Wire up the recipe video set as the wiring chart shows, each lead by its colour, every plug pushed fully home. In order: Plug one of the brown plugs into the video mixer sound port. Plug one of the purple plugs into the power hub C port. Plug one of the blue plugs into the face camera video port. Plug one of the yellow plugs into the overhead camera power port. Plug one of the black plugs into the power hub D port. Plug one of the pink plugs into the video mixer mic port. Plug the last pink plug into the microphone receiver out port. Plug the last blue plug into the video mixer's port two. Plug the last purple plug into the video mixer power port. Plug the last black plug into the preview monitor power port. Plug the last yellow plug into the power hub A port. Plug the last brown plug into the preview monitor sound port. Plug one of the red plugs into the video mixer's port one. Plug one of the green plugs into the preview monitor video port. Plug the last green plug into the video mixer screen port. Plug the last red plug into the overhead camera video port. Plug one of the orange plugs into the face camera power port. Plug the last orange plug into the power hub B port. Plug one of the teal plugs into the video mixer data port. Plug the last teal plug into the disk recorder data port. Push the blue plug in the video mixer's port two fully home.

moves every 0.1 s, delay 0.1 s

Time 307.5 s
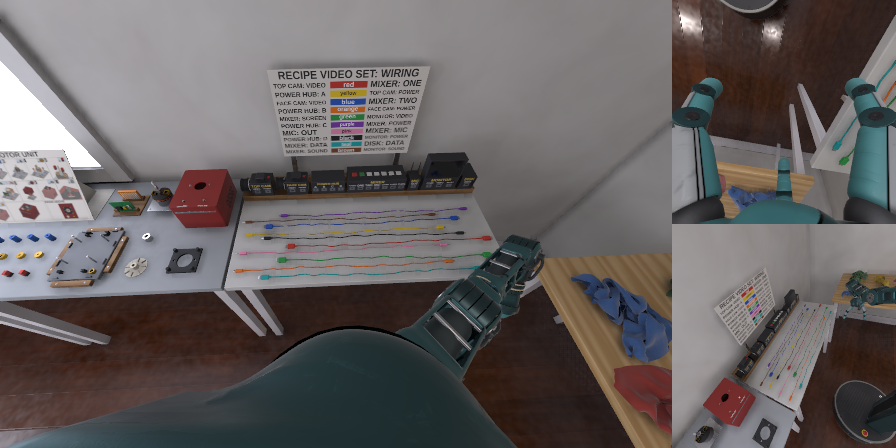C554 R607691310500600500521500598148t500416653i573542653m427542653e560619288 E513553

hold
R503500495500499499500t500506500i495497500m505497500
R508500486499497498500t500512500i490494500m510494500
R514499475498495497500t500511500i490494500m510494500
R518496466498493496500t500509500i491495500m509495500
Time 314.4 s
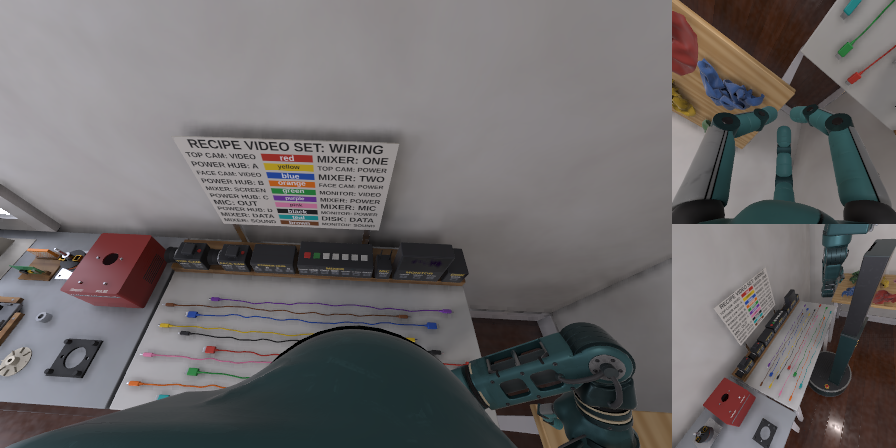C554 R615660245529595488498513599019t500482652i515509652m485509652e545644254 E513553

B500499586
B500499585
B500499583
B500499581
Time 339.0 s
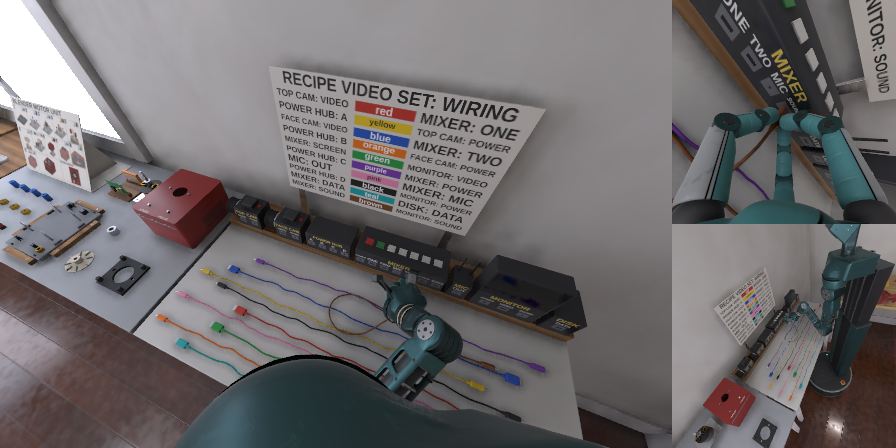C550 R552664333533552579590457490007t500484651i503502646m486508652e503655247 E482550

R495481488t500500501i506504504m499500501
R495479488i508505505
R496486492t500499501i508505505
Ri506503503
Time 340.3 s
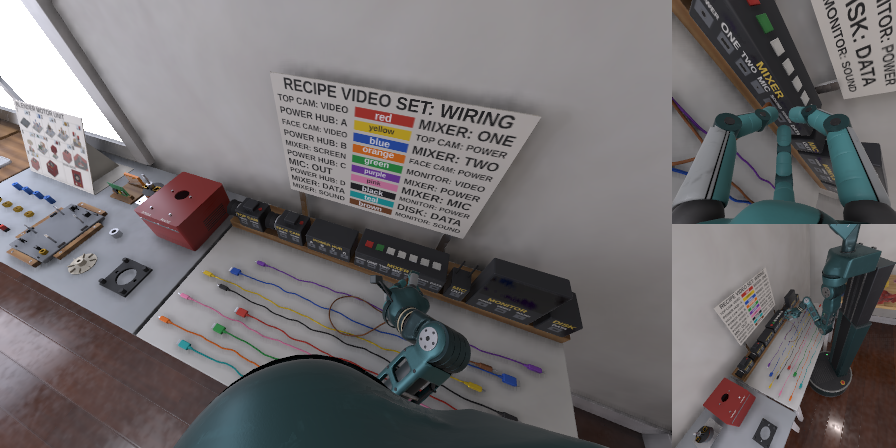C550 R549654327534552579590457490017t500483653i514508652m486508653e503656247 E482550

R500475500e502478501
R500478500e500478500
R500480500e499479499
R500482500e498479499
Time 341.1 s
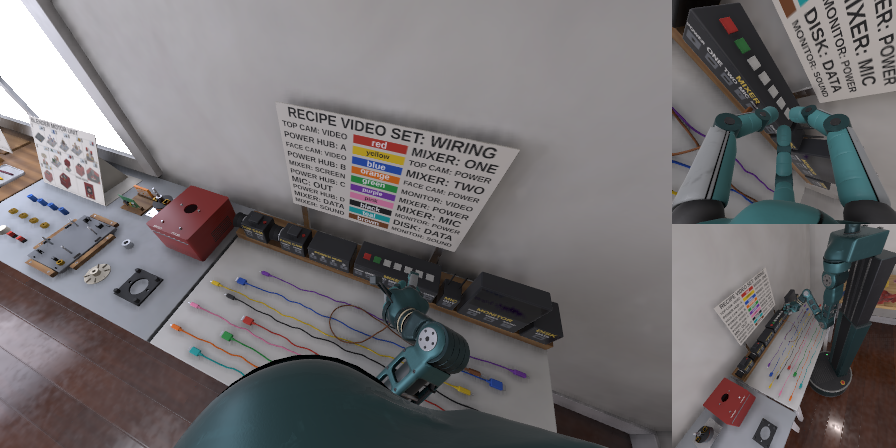C550 R550655327533552579590457490017t500483653i514508652m486508653e503655247 E482550

hold
hold
R492501502500496500500t500498500i502501500m498501500
R483504505500492500500
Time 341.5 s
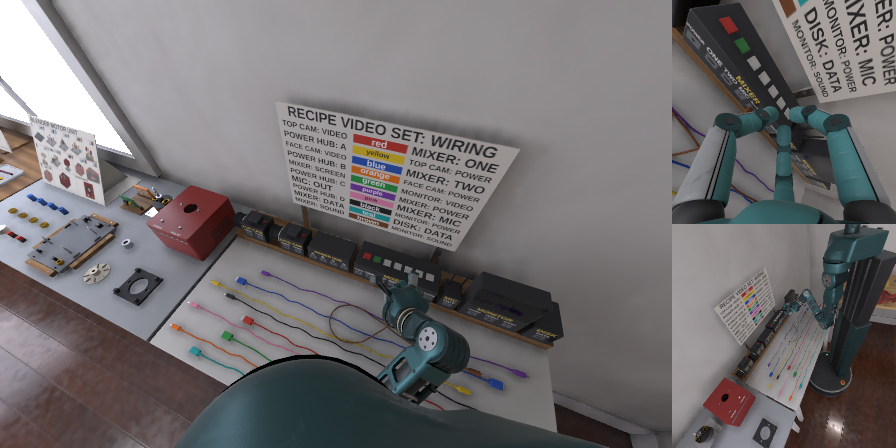C550 R549655327533552579590457491017t500483653i514508652m486508653e503655247 E482550

R475508508500489500500i502501500
R469510510500486500500
R464511511500483501500
R461512512500481501500
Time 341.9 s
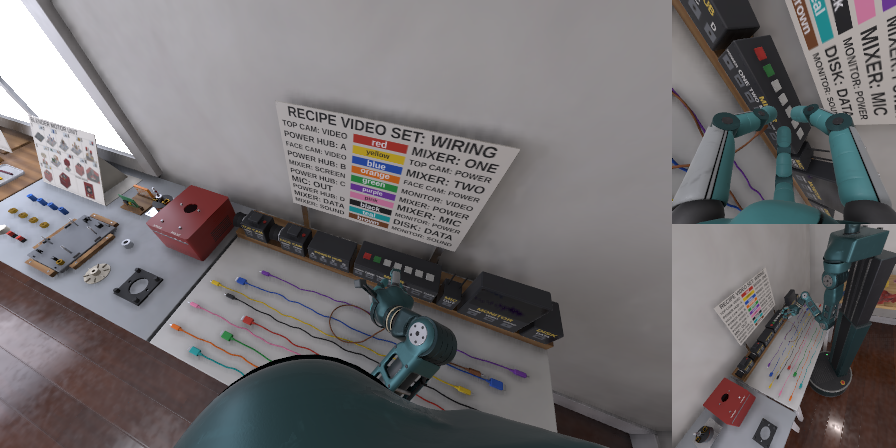C550 R537658331518552583590457507021t500481653i516509652m484509653e501655246 E482550

R461513512501480501500
R461512512501480501500
R461512512500481501500
R461512512500481500500
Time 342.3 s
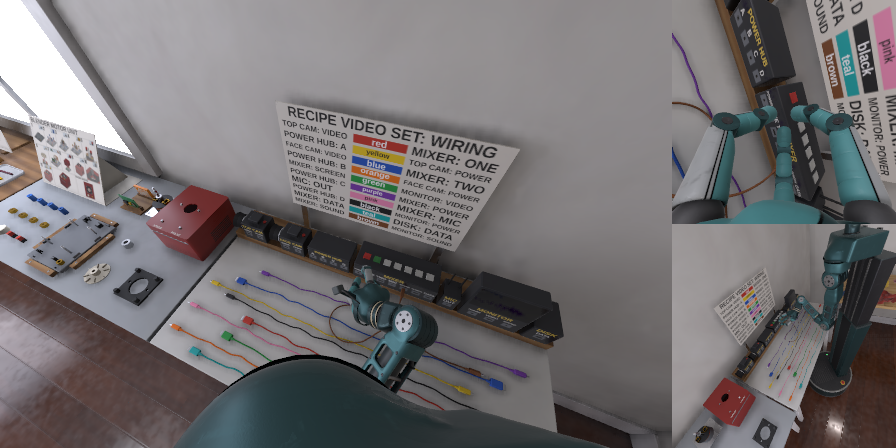C550 R519664336493551586585458532021t500481653i516509652m484509653e500655246 E482550

R461513511501481500500
R461513511501481501500
R461512512500481501500
R462513512500480500500
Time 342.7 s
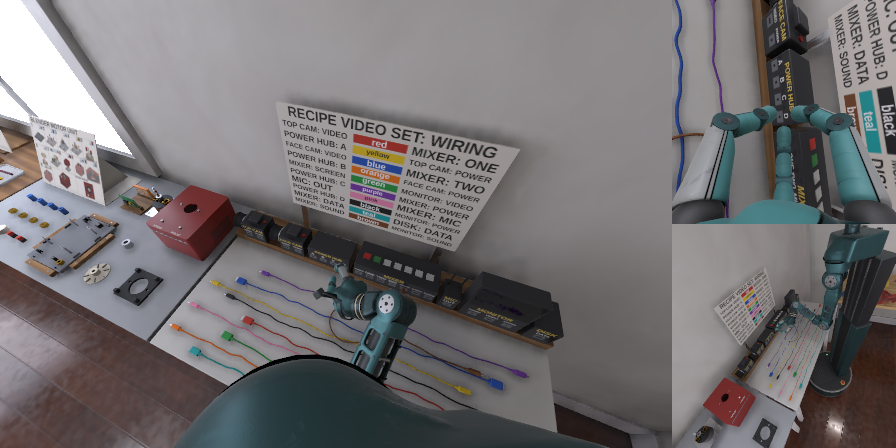C550 R502670341470550581573458554021t500481653i516509652m484509653e501655249 E482550

R462514512501480500500
R462514511501481501500
R463515511500481500500
R464516512500481500500
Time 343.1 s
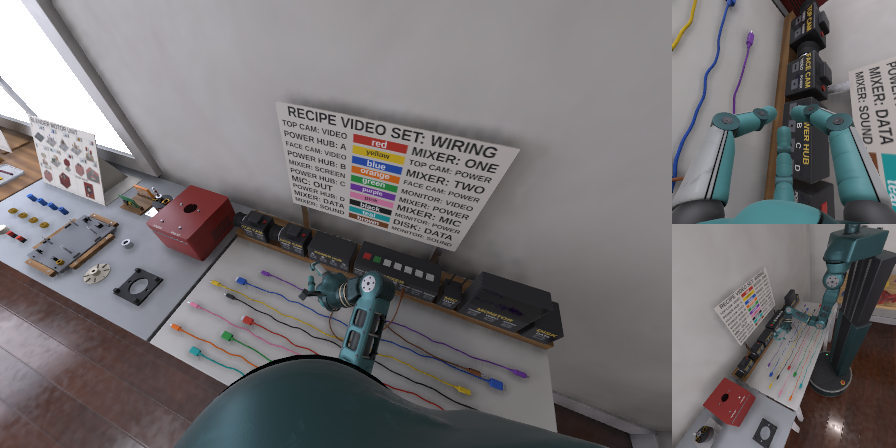C550 R484676346447549569555457572021t500481653i516509652m484509653e503654256 E482550

R465518512500481500500
R466520513499481499500
R467521513499481499500
R467521512500482499500
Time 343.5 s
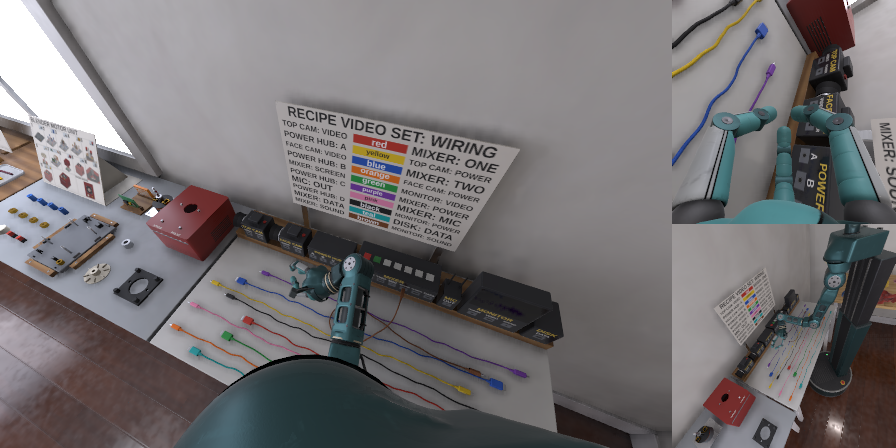C550 R468684351430550551532457585021t500481653i516509652m484509653e503651269 E482550

R471519510500484499500
R477516508500487499500
R485511505499491499500
R491506502499495499500
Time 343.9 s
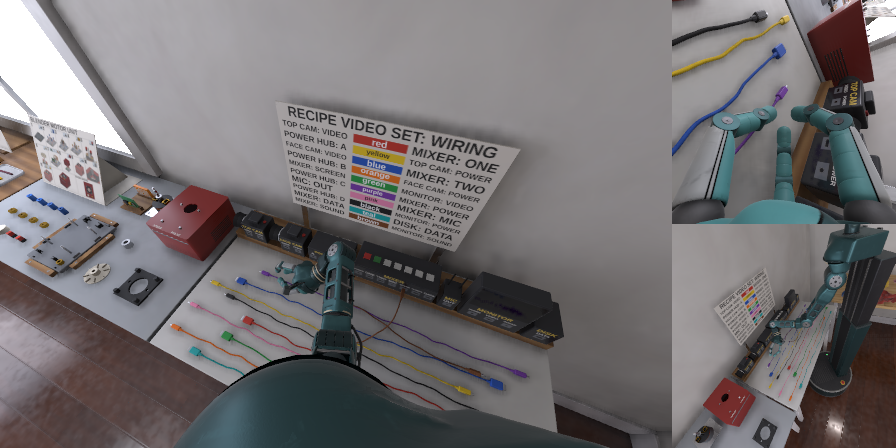C550 R457692354421551535512457589021t500481653i516509652m484509653e501646283 E482550

R496502501500498499500
R499501500
hold
hold
hold
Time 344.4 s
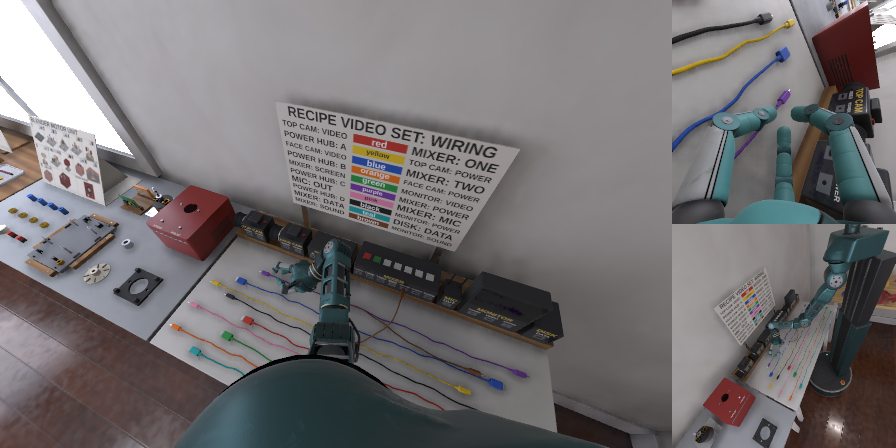C550 R455693354420551532509457590021t500481653i516509652m484509653e500644287 E482550

R489503505
R477505509
R472506511
R474507510
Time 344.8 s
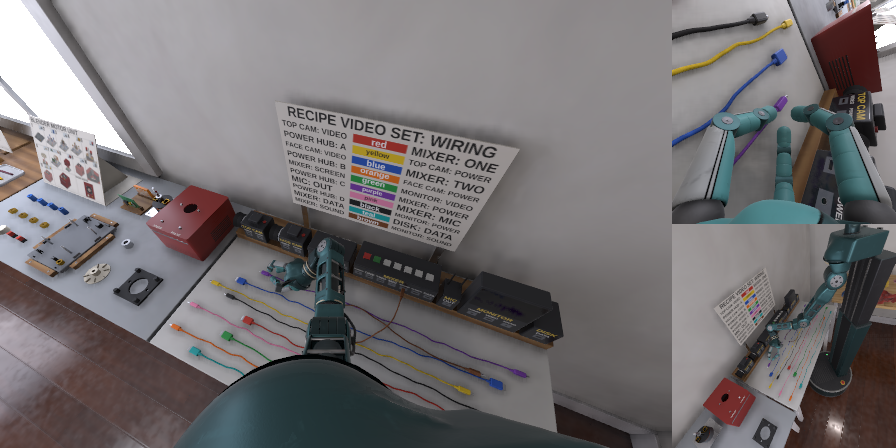C550 R448694357420551532509457590021t500481653i516509652m484509653e498642289 E482550

R481508507
R489509504
R496509502499500500500
R499507501
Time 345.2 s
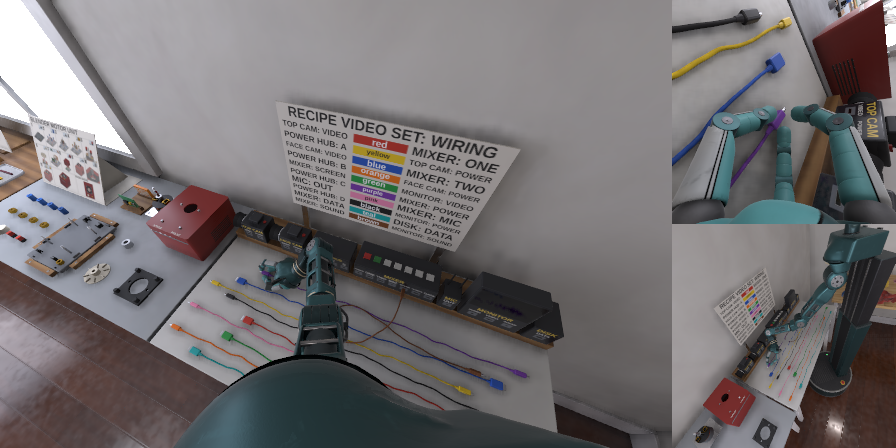C550 R442698359420551532509457590021t500481653i516509652m484509653e495639294 E482550

R500505500
hold
R500503500
Rt500502500i498499500m502499500
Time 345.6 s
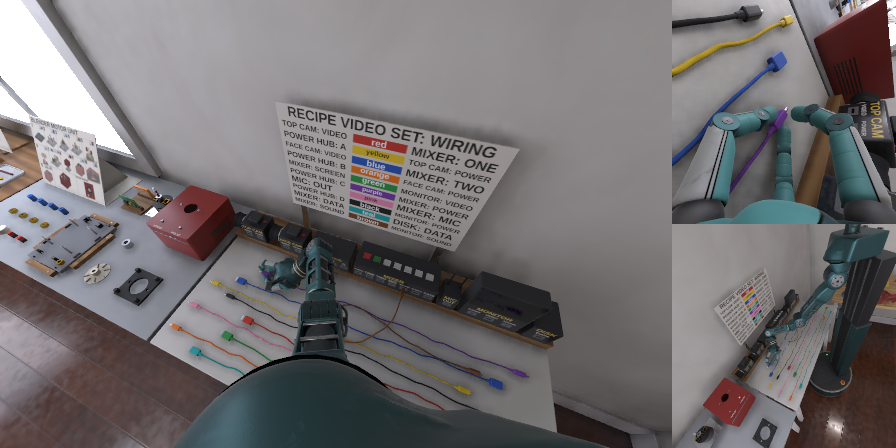C550 R441699360420551532509457590020t500482652i516509652m484509652e494637297 E482550

Rt500505500i496498500m504498500
hold
R500502499t500502500i496497500m504498500
Rt500499500i496497500m499501500
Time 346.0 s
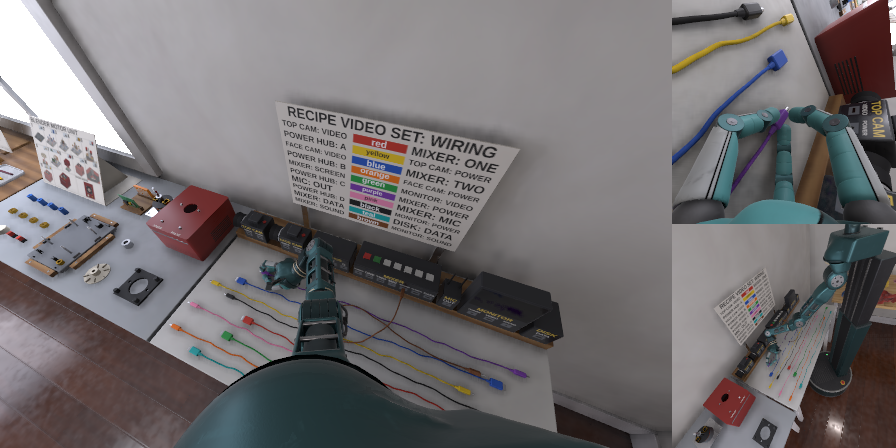C550 R441699360420551532509457590013t500485653i513507653m487507652e494637296 E482550

Rt500505498i495497497m505497497
Rt500514493i485492490m516491490
Rt500521488i478487482m526485482
Rt500522486i479488483m527484479
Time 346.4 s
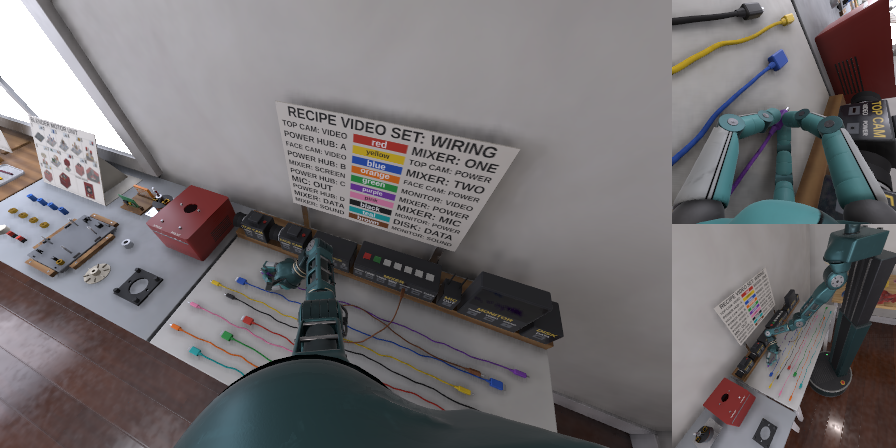C550 R441699360420551532509457590003t500487652i502501647m488507652e494637296 E482550

Rt500522487i486492489m527484480
R500501499
R500497499
R500492499
R501487500t500519489i489494492m524486483
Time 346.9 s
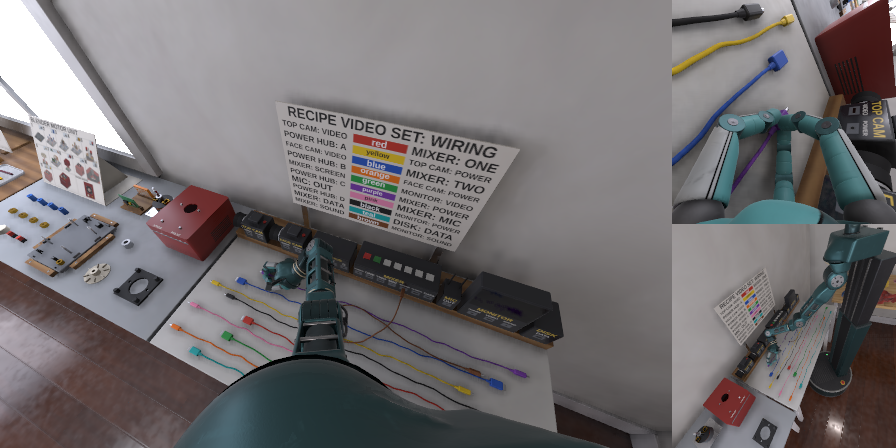C550 R441699360420552532509458590001t500487651i501500646m489507651e494638296 E482550

R501485500t500515492i494497497m519488488
R501490499
R500496499i494497496m519488487
Rm519488487
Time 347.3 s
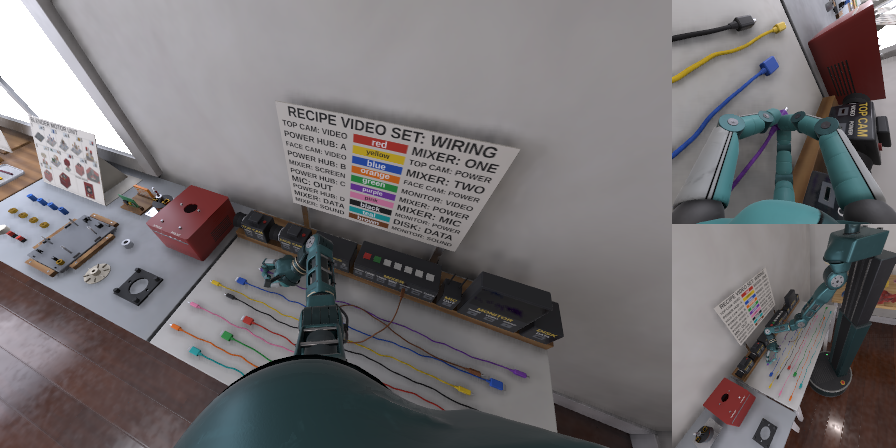C550 R442694359421552532508458590001t500487652i501500646m488507652e494639293 E482550

hold
R500499500m519487487
R502496500501503501500m519487487
R505491499501507501500m519487487
R508486496501511502500m519487487
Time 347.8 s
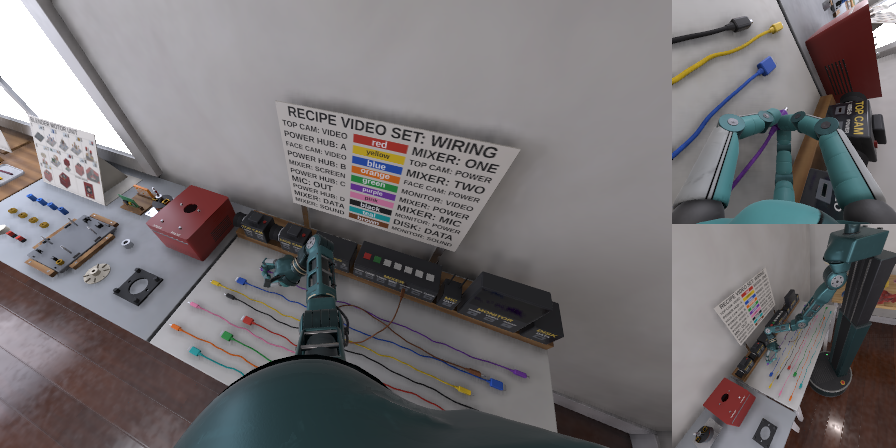C550 R442693359421551534512457590002t500487652i501500646m488507652e495640292 E482550

R510482494502514502500m519487487
R511480492502517502500t500517491i493496495m520486486
R512478491502518503500t500519489i491495493m523485483
R513479492502518503500t499521487i488493491m525483480
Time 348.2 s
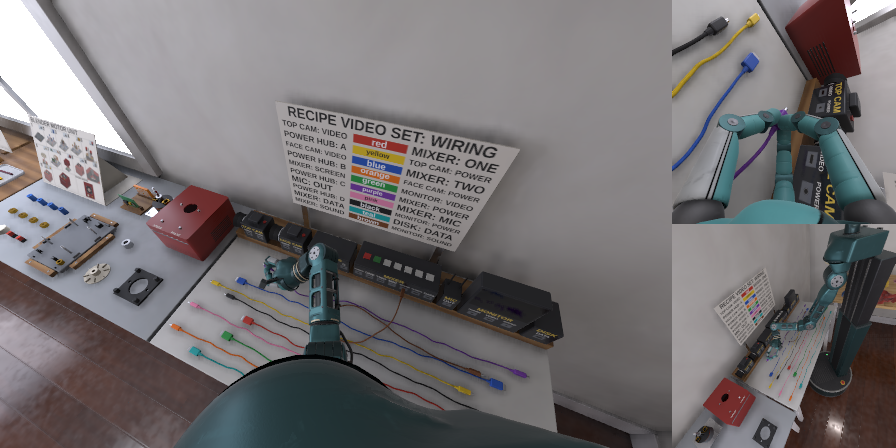C550 R447685357430548552532456584001t500487652i501500646m489507652e497648278 E482550

R514480492502518502500t499522487i487493490m526482479
R516483493502518501500t499520488i490494492m523484482
R518486494502518501500t499521487i489494491m525483480
R520490495501519501500t499520489i490494493m523484482
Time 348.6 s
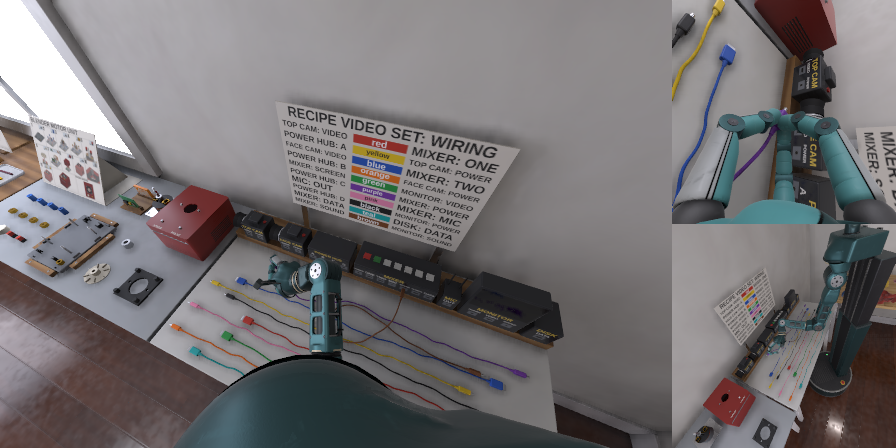C550 R454676355445545570554455571001t500487652i501500646m489507652e498653263 E482550

R521493495500519501500t499515492i495497497m518486487
R522495496500518501500t499515492m518486487
R523497497501518500500m518486487
R523499497500519500500t499516491m518486486
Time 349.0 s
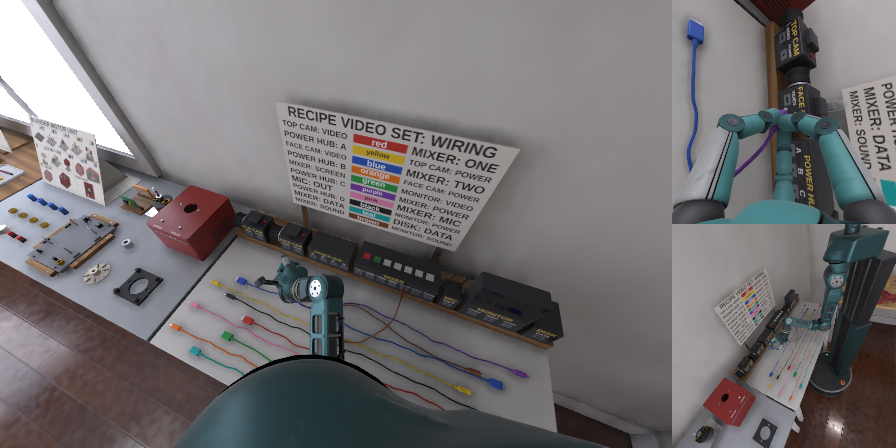C550 R464673353466545583572455553002t500487652i501500646m489507652e498655252 E482550

R523501497500519500500t499516491m518486486
R523504497500518500500t499516491m518485486
R524506497499518500500t499516491m518485486
R524508498499519500500t499516491m518485486
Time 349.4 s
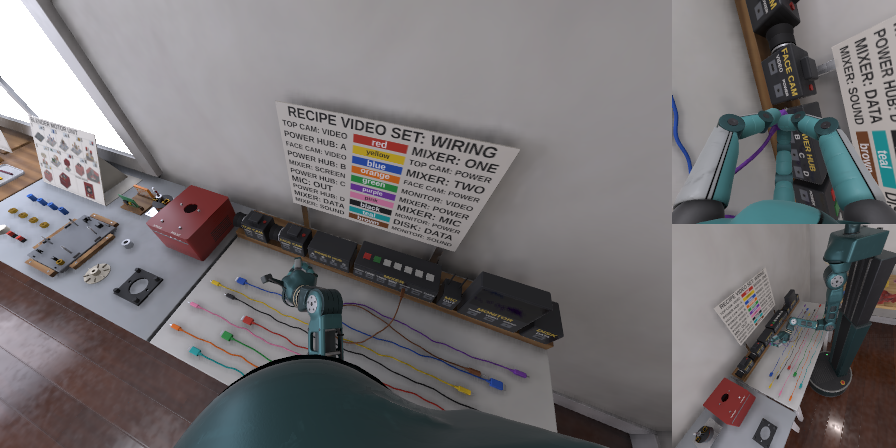C550 R475675352490545589584455532001t500487652i501500646m489507652e499655243 E482550

R524510498499519500500t499516491m518485486
R524513498499518500500t499516491m518485486
R524514498499518500500t499516491m518485486
R521513498499516501500t499516491m518485486
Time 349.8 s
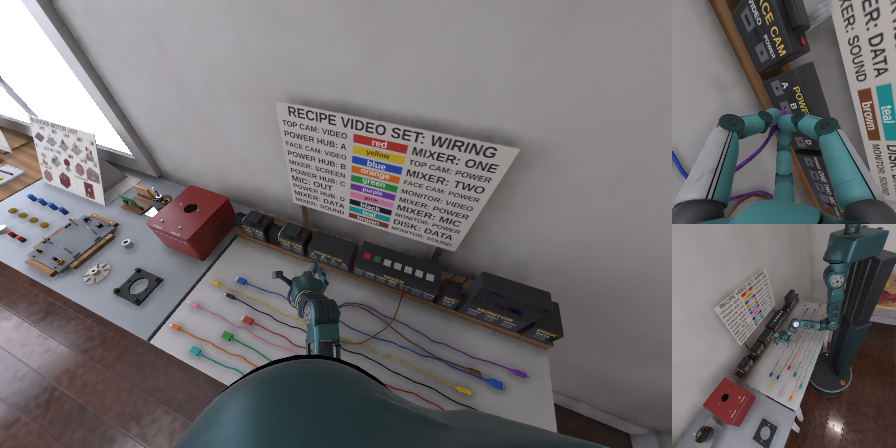C550 R486679352515547587589456509001t500487652i501500646m489507652e499655238 E482550

R517511498499514501500t499516491m518485486
R513509498499510500500t499516491m518485486
R509506499500507500500t499516491m518484486
R506504500500504500500t499516491m518484486
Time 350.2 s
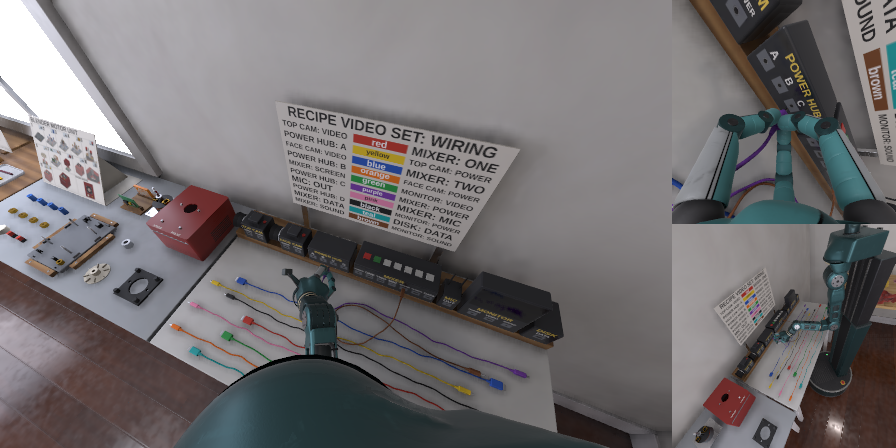C550 R494684351530548583590457493001t500487652i501500646m489507652e499655236 E482550

R503502500t499516491m518484486
R501500500500501500500t499516491i496497497m518484486
Rt499516491m518484486
R500500500t499516491m518484486
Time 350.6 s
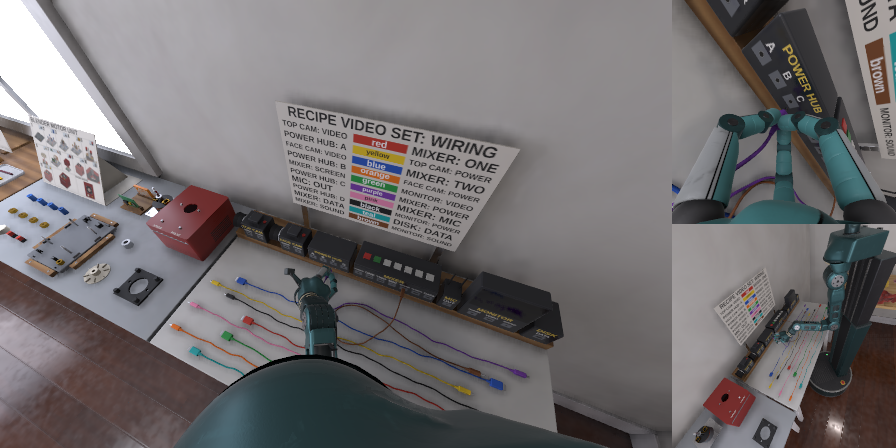C550 R495684351532548582590457490002t500487652i501500646m489507652e499655236 E482550

Rt499516491m518484486
Rt499516491m518484486
Rt499516491m518484486
Rt499516491m518484486
Rt499516491i496498498m518484486
Rt499517491m518484486
R501500502t499517491m518484486
R501500505499501500500t499517491m518483486
R502500506t499517491m518483486
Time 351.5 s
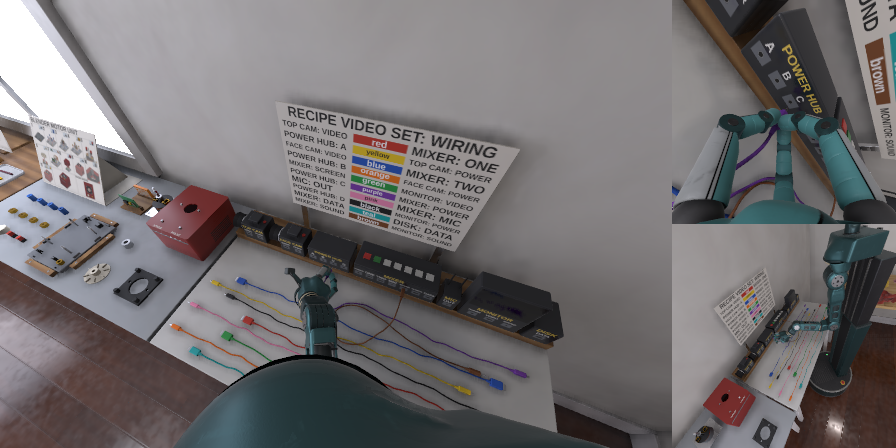C550 R495684352532548581590457490002t500487652i501501646m489507652e499655237 E482550

R502500506t499517491m518483486
R502500505t499517491m518483486
R502500505t499517491i497498498m518483486
R502500504t499517491m518483486
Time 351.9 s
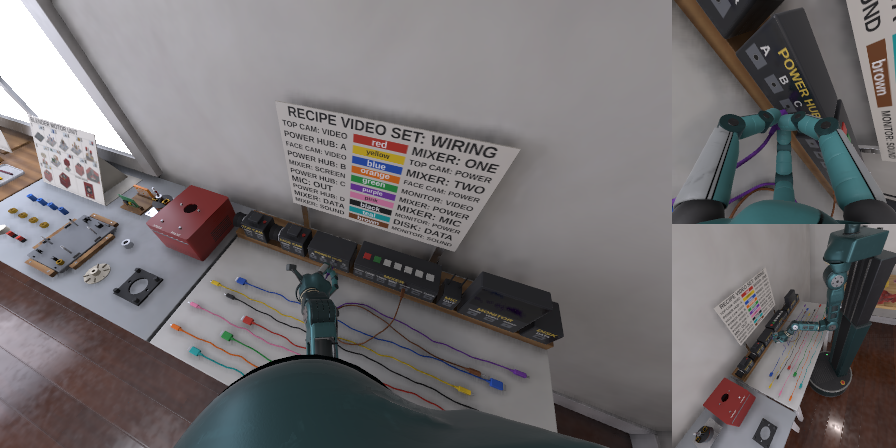C550 R496684354533549581590457489002t500487652i501501646m489507652e499655239 E482550

R502500505t499517490m518483485
R502500505t499517490m518483486
R503500506t499518489i496497497m519482484
R504501507t499520488i493496495m522481482
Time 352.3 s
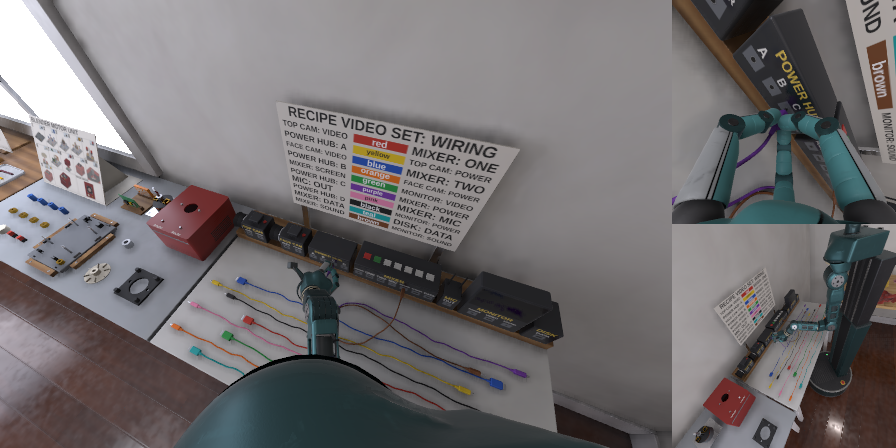C550 R497684356533549581590457490002t500487652i501501646m489507652e499655242 E482550

R504501509t499522486i491495493m524480479
R504501509t499523486i490494493m525479478
R505501510t499522486m525479478
R506501512t499522486m524480479
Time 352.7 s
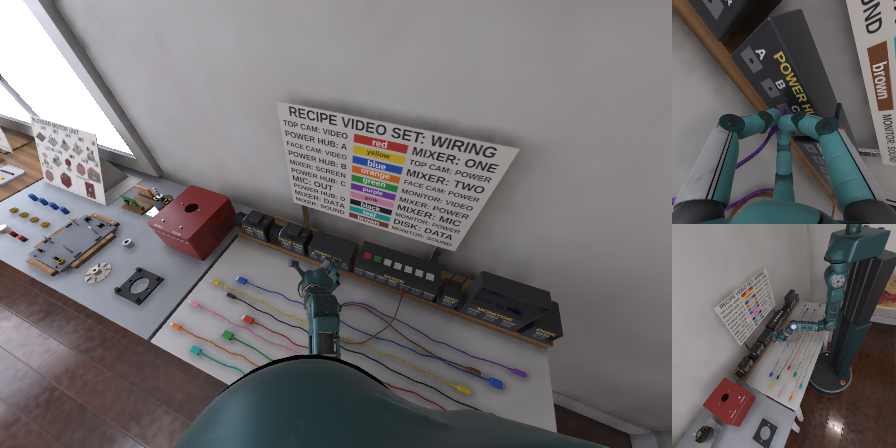C550 R497684357533549581590457490001t500487651i501500645m489506651e499655244 E482550

R506501513501501499500t499522487m524480480
Rt500521487i486492488
hold
hold
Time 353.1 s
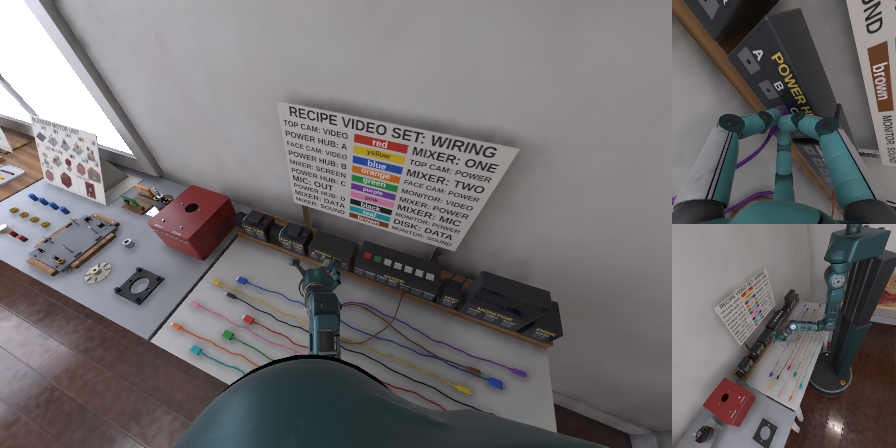C550 R498685359533549581589456490001t500487651i501500645m489506651e499655245 E482550

R502500504
R500500499t500516491i489494492m521488486
R500500499t500506497i496498497m507496496
R500500499500500500500t500499500i500500499m499500500
Rt500499500i501501500
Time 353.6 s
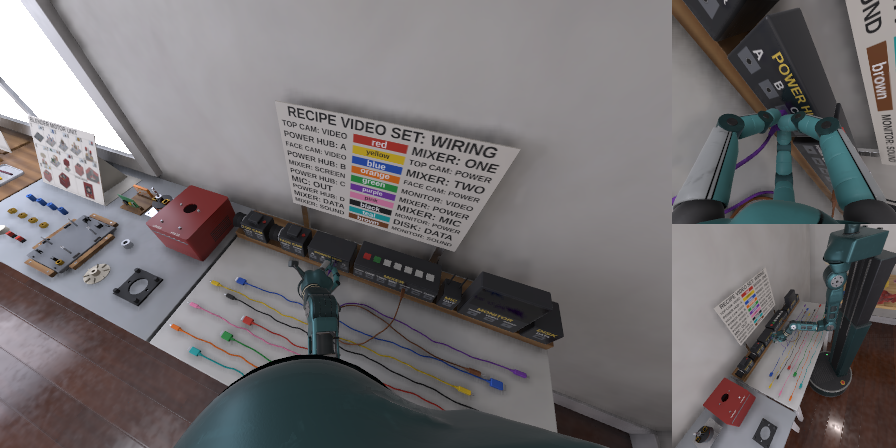C550 R497684356534548581589456489002t500487651i501500645m488507651e499655242 E482550

Rt500499499i502501500m499500499
Rt500500499m500500499
hold
hold
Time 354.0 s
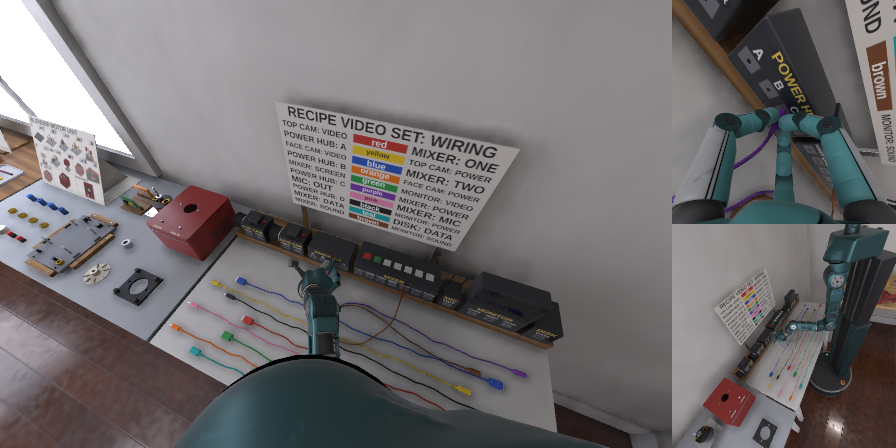C550 R497684357534548581589456489006t500484651i502501645m487508651e499655242 E482550

R499499498
R498497496t500501500
R498495495
R497490492
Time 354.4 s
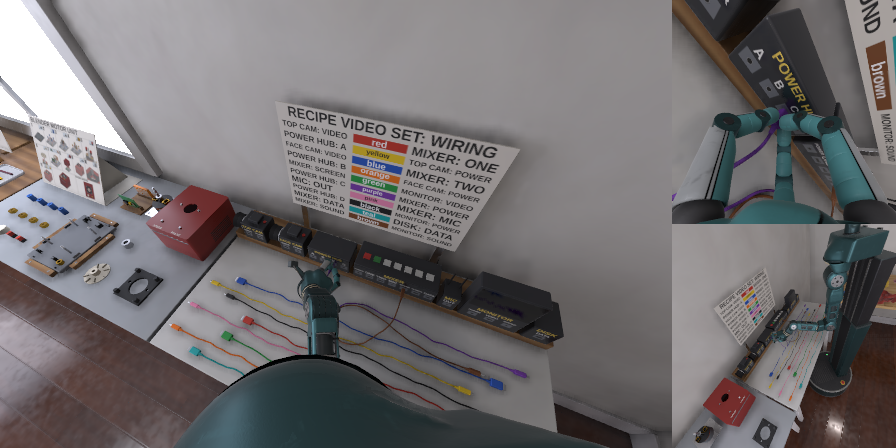C550 R497684356534548581589456489006t500484651i502501645m486508651e499655242 E482550

R496485490
R495480488i504502502
R493479488500499500500t500496501i510506505m497502501
R488486492500495500500t500492501i514508506m494504501
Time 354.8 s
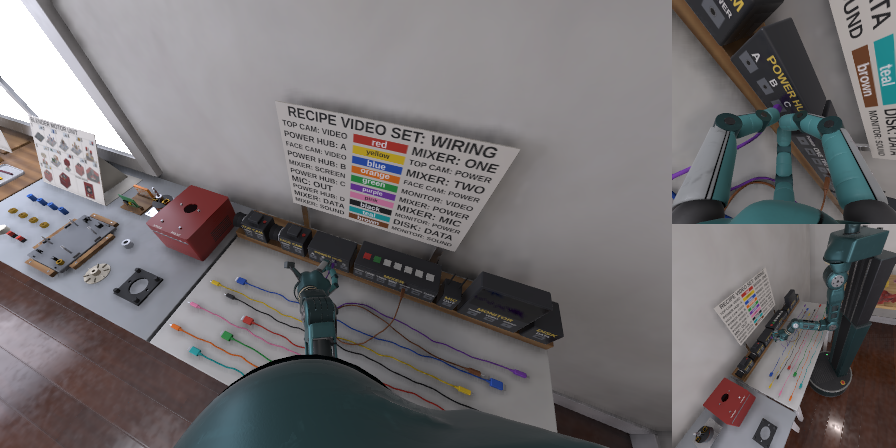C550 R495678352533548581589456489006t500485651i503502645m487508651e499655239 E482550

R483494496499490499500i513507505
R479499498499485499500i509505503
R475500499499483499500
R474501498499482500500t500499500m499501500
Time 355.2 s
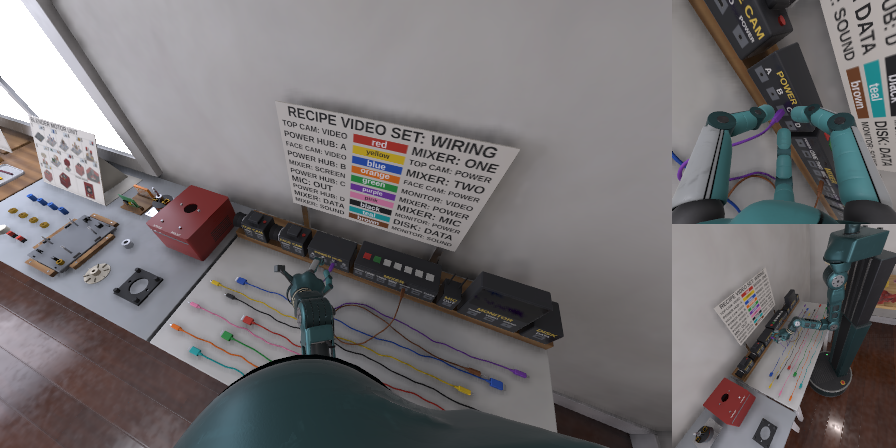C550 R488674349522549584590456502026t500478652i517510652m481511652e499655238 E482550

R474502498499481500500
R475503499499481500500i501501500
R475504500499482499500
R475505499499482499500
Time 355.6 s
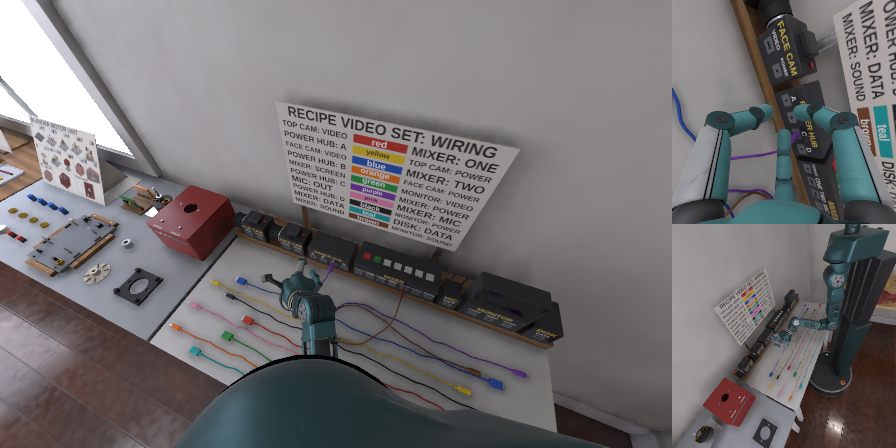C550 R476675349499550587585455527029t500477652i519511652m480511652e499655240 E482550

R475505499499481500500
R476506499499481500500
R477506499499482500500
R477507500499482500500
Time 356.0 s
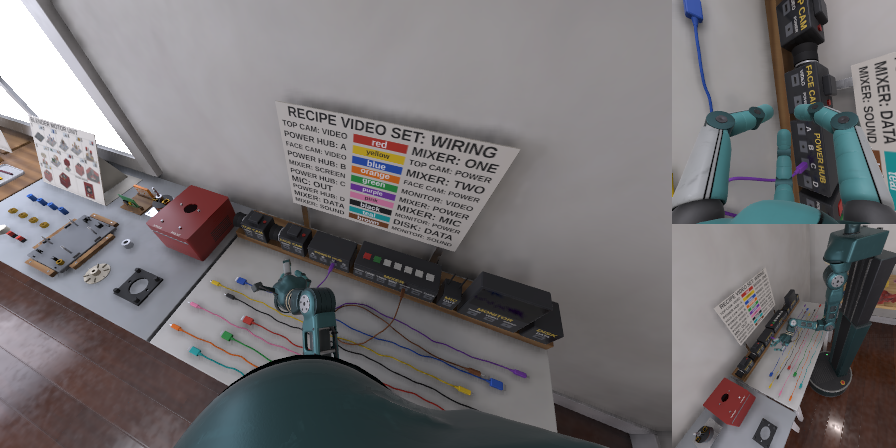C550 R465677348476551583574455549030t500477652i520512652m480512652e499655245 E482550

R478507500499482500500
R478508500499481500500
R479509500499481501500
R480510501499482501500
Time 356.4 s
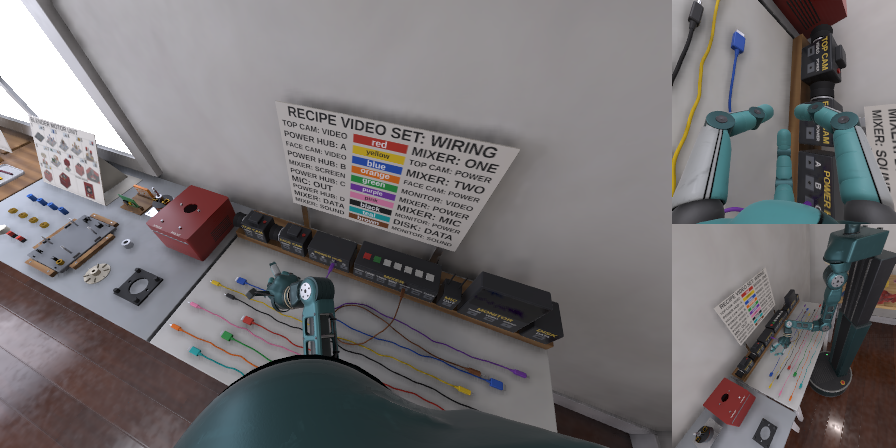C550 R454681347455552573558455568030t500477652i520512652m480512652e498655253 E482550

R481510501499482500500
R481511501499481500500
R482513502499481500500
R483513502499482500500
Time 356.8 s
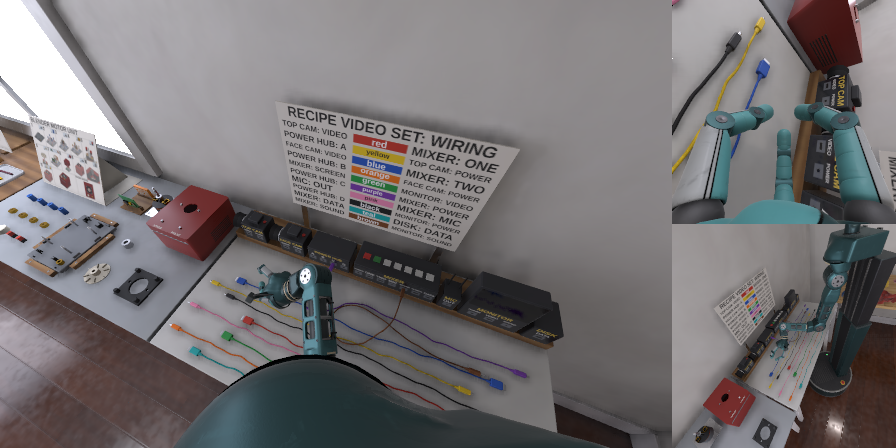C550 R445685347437552557538456582030t500477652i520512652m480512652e496653263 E482550

R484513502499482500500
R486511501499484499500
R489509500499488499500
R493506500499492500500
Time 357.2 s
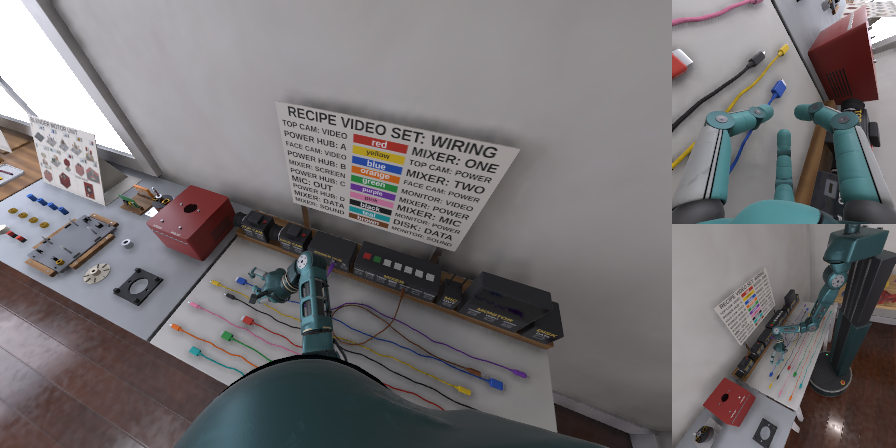C550 R438691347424553538515458589030t500477652i520512652m480512652e494649275 E482550

R496504500500495500500
R498502500
R499500500500499500500
hold
